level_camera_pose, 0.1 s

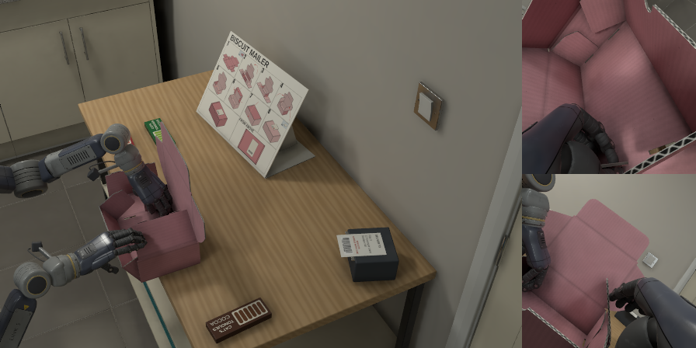R -333 1168 1065, 56 72 41, 59 -70 42, 91, tips 15 -6 124, 21 102 125, 4 100 125, -13 100 121, -28 100 105. L -309 1257 1311, 9 97 24, -63 -13 76, 13, tips 14 -27 126, 20 -39 112, 4 -70 123, -12 -73 122, -27 -74 109. Base. Camera 2092, 0 65 76, 100 0 0
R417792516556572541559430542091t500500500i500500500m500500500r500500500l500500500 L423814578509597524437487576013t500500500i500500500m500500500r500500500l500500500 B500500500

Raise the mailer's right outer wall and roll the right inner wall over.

R417793517556573540559431542091t500501500i502498500l501499501 L422818578507597524437486576000t504491499i500503498m500498502l499500500
